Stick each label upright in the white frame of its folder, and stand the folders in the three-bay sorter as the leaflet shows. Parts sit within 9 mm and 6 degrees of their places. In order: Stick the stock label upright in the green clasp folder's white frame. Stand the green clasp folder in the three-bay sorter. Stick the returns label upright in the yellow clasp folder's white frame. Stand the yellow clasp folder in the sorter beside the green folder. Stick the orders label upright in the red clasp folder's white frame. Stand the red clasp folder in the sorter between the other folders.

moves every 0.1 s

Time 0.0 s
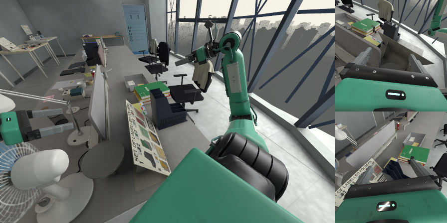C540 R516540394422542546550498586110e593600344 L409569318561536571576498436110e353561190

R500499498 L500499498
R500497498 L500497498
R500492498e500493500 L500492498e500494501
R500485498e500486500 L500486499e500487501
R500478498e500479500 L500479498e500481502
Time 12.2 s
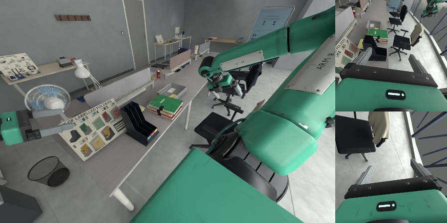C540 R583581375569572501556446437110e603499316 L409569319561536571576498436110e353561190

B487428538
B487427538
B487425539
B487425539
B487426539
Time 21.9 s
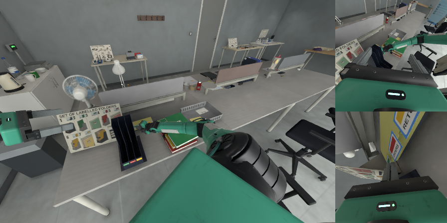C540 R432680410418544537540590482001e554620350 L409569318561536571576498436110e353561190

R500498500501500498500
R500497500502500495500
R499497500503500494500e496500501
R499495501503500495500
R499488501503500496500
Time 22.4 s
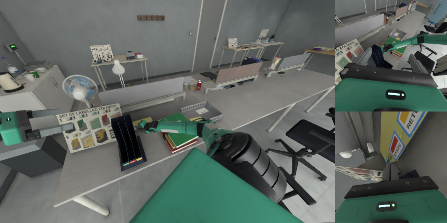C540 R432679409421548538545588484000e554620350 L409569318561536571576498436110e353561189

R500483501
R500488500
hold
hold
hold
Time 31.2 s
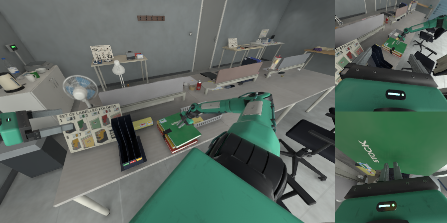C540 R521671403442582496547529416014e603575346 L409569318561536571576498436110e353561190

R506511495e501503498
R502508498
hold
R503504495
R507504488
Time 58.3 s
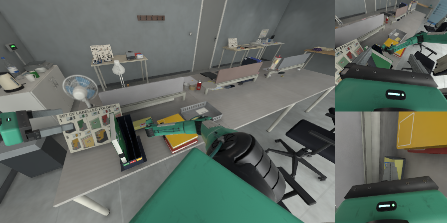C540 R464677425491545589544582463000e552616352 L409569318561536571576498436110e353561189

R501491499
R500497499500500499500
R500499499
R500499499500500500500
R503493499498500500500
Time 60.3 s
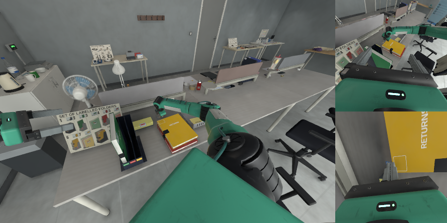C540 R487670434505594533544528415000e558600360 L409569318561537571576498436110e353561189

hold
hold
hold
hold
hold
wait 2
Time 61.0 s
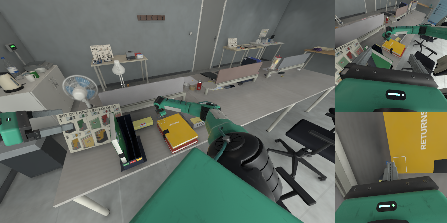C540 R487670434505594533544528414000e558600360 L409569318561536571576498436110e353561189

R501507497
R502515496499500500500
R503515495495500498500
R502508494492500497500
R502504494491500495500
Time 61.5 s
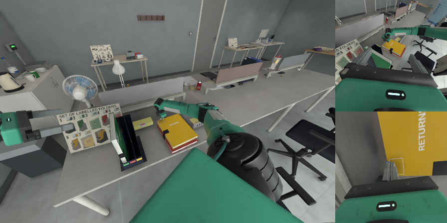C540 R488676432507596527544521413000e555602360 L409569318561537571576498436110e353561189

R502504494491500495500
R502504495491500495500
R503505495491500495500
R502506495491500495500
R502505496492500495500
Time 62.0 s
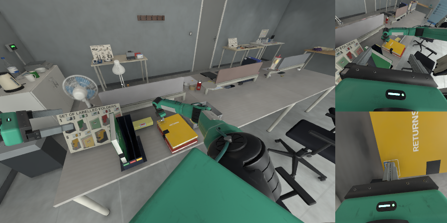C540 R489679430516598510545502411000e545603361 L409569318561537571576498436110e353561189

R502504496493500496500
R501503496494500497500
R501503497496500498500
R501504498498500499500
R501504498
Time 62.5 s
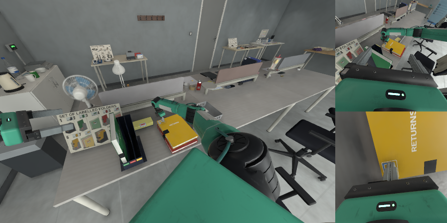C540 R489681430520598501545492411000e538603361 L409569318561536571576498436110e353561189

hold
hold
hold
R500499499
hold
hold
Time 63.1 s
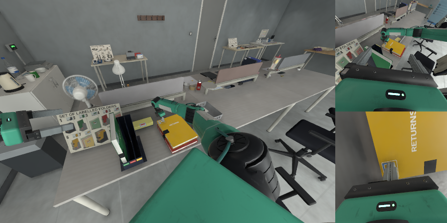C540 R489681430520598501545491411000e538603361 L409569318561536571576498436110e353561189

hold
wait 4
R500498498500500500513
hold
hold
R501498499
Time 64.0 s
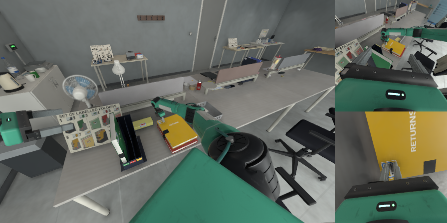C540 R489681429520598501545491411013e538603361 L409569318561536571576498436110e353561189

R501499499
R501502499
R500504498
hold
R501503497
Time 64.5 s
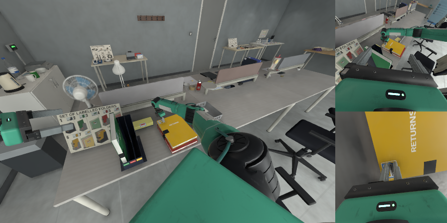C540 R489681430520598501545492411013e538603361 L409569318561536571576498436110e353561190

R501499497
R503496495
R507496491
R509497488
R507501491
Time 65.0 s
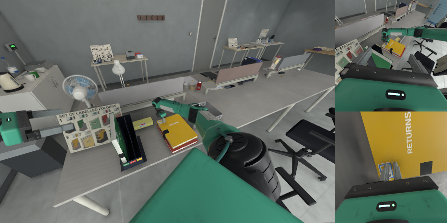C540 R492681427521598501545491411013e543603361 L409569318561536571576498436110e353561189

R503503495
R502497497501500500500
R505491495503500500500
R515490490508500500500
R525493485513500500500
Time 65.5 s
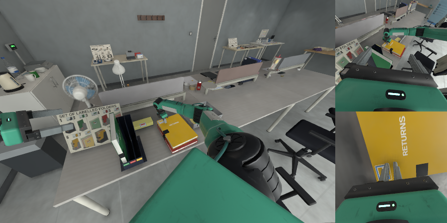C540 R495679424521598506545496411013e552603360 L409569318561536571576498436110e353561189

R531495480516500500500
R532496478517500501500
R532496477518500501500
R532496478518500500500
R532495478517500500500
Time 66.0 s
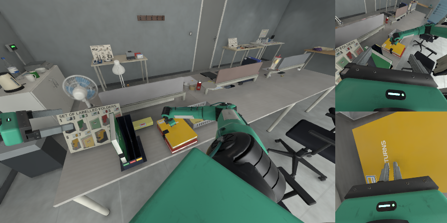C540 R511677414521591537545525414013e579595355 L409569318561536571576498436110e353561189

R529496479516500501500
R521501484512500501500
R513507490507500500500
R506510496
R502509498
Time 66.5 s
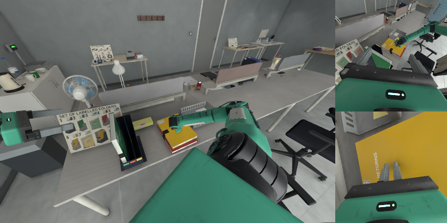C540 R521679407520583553545540420013e588591352 L409569318561536571576498436110e353561190

R500505499
R502503496
R508503485
R514503473
R518503466
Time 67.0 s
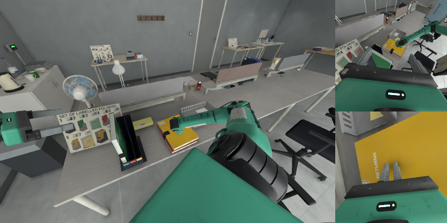C540 R523680402520582553545540420012e591589351 L409569318561536571576498436110e353561190

R519503464
R517503467
R514503473
R509503484
R504500493
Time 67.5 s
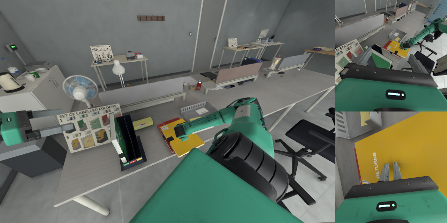C540 R530680389520582553545541420012e596584349 L409569318561536571576498436110e353561190

R502492497
R501482498
R500476499
R500479499
R500488499
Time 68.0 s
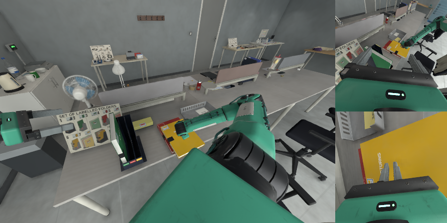C540 R531673388520583553545540420013e598578349 L409569318561536571576498436110e353561190

hold
hold
hold
R501497493504499503540
R503495487508498506540
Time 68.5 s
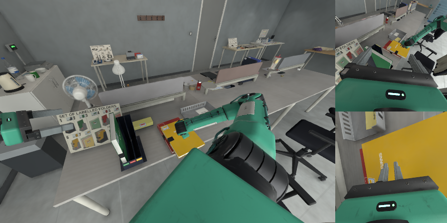C540 R531671387519582554545542421028e599577348 L409569318561537571576498436110e353561189

R505493480512498508536
R506492476514497510500
R505491472514497511500
R505491470514497511500
R503492467514497511500
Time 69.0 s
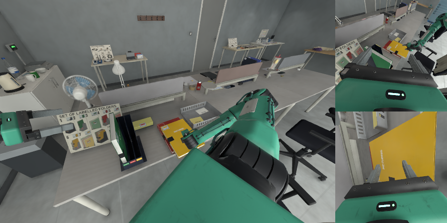C540 R533668375503569573539566436064e603572346 L409569318561536571576498436110e353561190

R503493464514498511500
R501496460514498512500
R499500457514498512500
R496507456514497512500e495544491
R493514457514497511500
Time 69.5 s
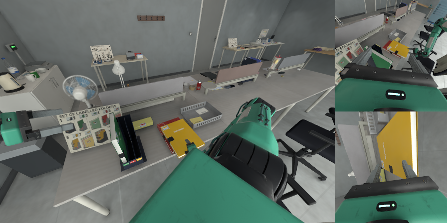C540 R533668355487547587525587457064e603584343 L409569318561536571576498436110e353561190

R489521460514496511500
R489526464513496511500
R490525472511497509500
R492519481508498506500
R496510490
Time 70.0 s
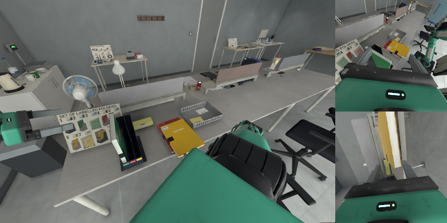C540 R528680339475525594511597477064e599610333 L409569319561536571576498436110e353561190

R499503496501499501500
hold
hold
hold
hold
R500500500
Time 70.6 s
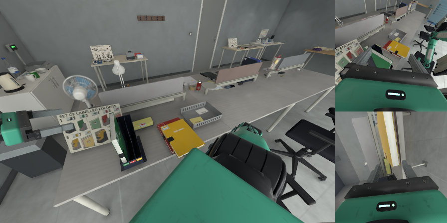C540 R527681338474524594510597478064e598611333 L409569319561536571576498436110e353561190

R500500501
hold
hold
hold
R498507507503500501500
R496514515505500502500
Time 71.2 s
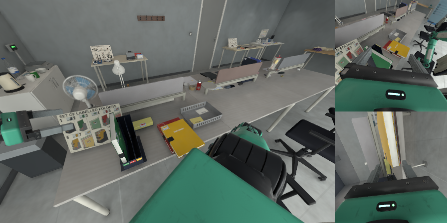C540 R527682340474522594510597480064e598612333 L409569319561536571576498436110e353561190

R494514520504500502500
R493510521503500501500
R494505522
R494501522
R494499521e495495509
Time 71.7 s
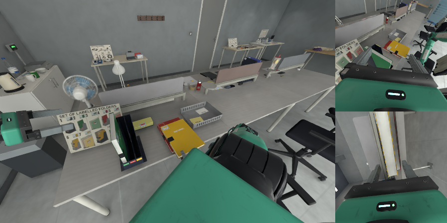C540 R524687352474517595508598485064e595613334 L409569319561536571576498436110e353561190

R495500517
R497500510
hold
hold
hold
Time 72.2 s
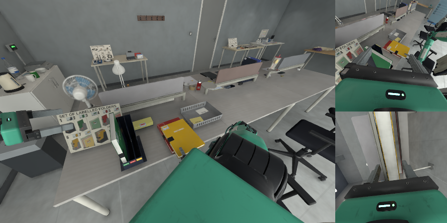C540 R522687357474517595508598484064e594612336 L409569318561536571576498436110e353561190

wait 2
R500499499500500500460
R500499499500500500460
R500499499500500500460
R500499499500500500460
R501500499500500500490
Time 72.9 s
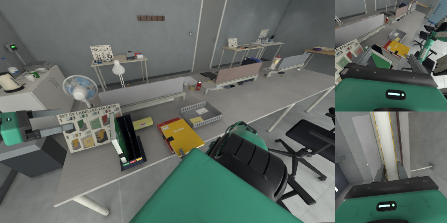C540 R522686357474516595507599486034e594612336 L409569319561536571576498436110e353561190

R501501499499500499490
R500493500498500499490
R499478502
R501470502497497498500
R506471499497492498490
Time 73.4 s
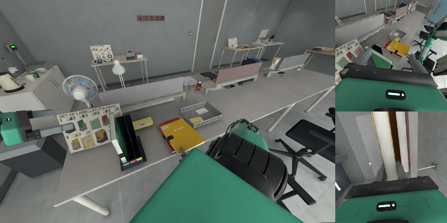C540 R522679357472515595507599487029e596607337 L409569319561536571576498436110e353561190

R512480495498487499490
R516490492498483499490
R518495492499481500490
R519498493500481500500
R519499495501483500500
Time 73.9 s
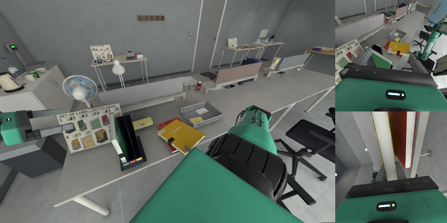C540 R530674354445517582512599488028e603589341 L409569318561536571576498436110e353561190

R518499496501483500500
R517498497500483500500
R517498499500483500500
R517499500500483500500
R516499501501483500500
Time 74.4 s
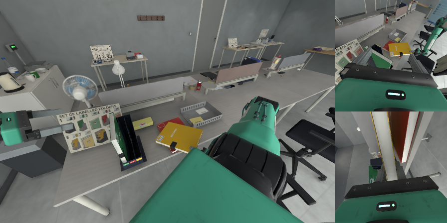C540 R539674353421517558515599492028e606578342 L409569318561536571576498436110e353561190

R515499503501483500500
R514498505500483500500
R513498506500483500500
R512499506501483500500
R511499508501482500500
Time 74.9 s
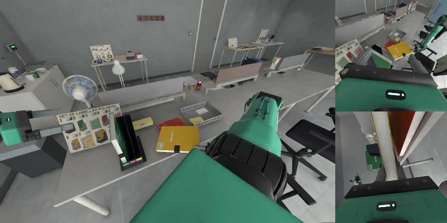C540 R546674356405517528517599498028e606573343 L409569318561537571576498436110e353561190

R509498509500483500500
R508499511500483500500
R508501512501483501500
R507503516501483501500
R507505519501483502500
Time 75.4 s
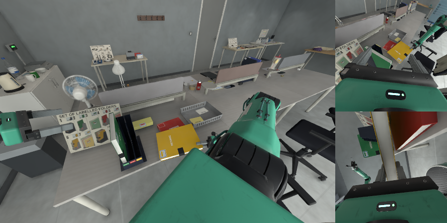C540 R551675363402518494518598504028e605575344 L409569318561537571576498436110e352561189

R506507518501486502500
R505506514501489501500
R503503509500494500500
R501500504500498499500
hold
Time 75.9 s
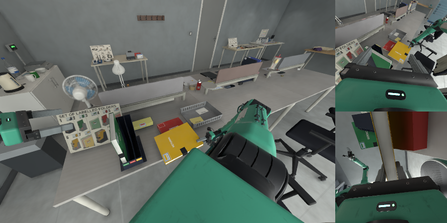C540 R553678369404516475515599508028e601584344 L409569318561537571576498436110e352561189

R500499499
R501499499499501499500
hold
R500499499499501498500
hold
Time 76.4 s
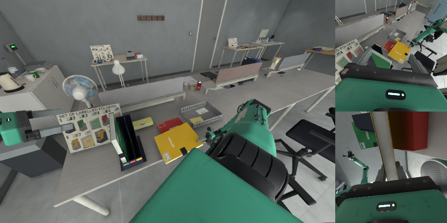C540 R553678369404516476515599508028e601584344 L409569318561537571576498436110e353561189

hold
R503509501500502499536
R505518503499503499500
R506522502499505498500
R507518499500506498500
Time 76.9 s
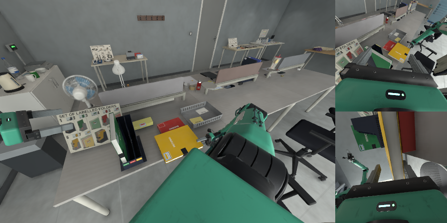C540 R554684370404516479515599507064e600591343 L409569318561537571576498436110e353561189

R512510490500509498500
R516503482499513499500
R516498478499515500500
R511498477499516500500
R495498479499517499500
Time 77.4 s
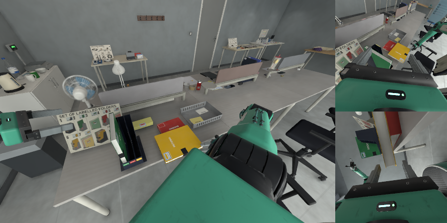C540 R561687363401517501517599501064e604588341 L409569318561536571576498436110e352561190

R480498480499517498500
R471497481499518497500
R469496481498518497500
R469497482498518498500
R468498484499518498500
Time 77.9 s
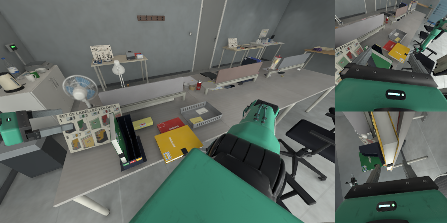C540 R547686353408522532520598492064e606582341 L409569318561536571576498436110e353561190

R467499486499518499500e497511499
R465499489499519501500
R465499491500519502500
R466500491500518502500
R466500493500518502500
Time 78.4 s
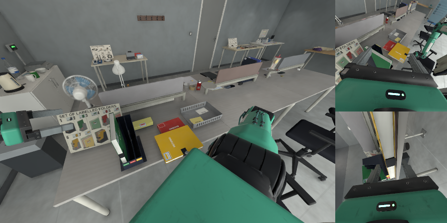C540 R529686348424522561515598484064e605592339 L409569319561536571576498436110e353561190

R467500496500517501500
R470499505501514501500
R475500513502510502500
R480501518502506502500
R484500518501504502500
